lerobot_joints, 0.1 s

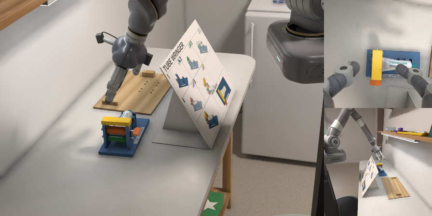R joints -29 33 -31 122 45 10 63, 619 -15 212, 40 -12 -91, -27 -96 2, 64, tips 0 -45 175, 30 125 157, 0 43 178, -30 125 157. Torso joints 881. Base. Camera 524 1407 911, -3 -88 -48, -100 6 -5
{"j1.pos": -29.3, "j2.pos": 32.7, "j3.pos": -30.9, "j4.pos": 121.7, "j5.pos": 44.9, "j6.pos": 10.4, "j7.pos": 62.6, "grip.pos": 42, "thumb_x.pos": 0.0, "thumb_y.pos": -44.7, "thumb_z.pos": 175.4, "index_x.pos": 30.3, "index_y.pos": 124.6, "index_z.pos": 157.1, "middle_x.pos": 0.0, "middle_y.pos": 42.6, "middle_z.pos": 177.8, "ring_x.pos": -30.3, "ring_y.pos": 124.9, "ring_z.pos": 156.8, "t1.pos": 880.6, "forward.pos": 0.0, "left.pos": 0.0, "turn_left.pos": 0.0}

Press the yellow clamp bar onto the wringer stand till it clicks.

{"done": true}
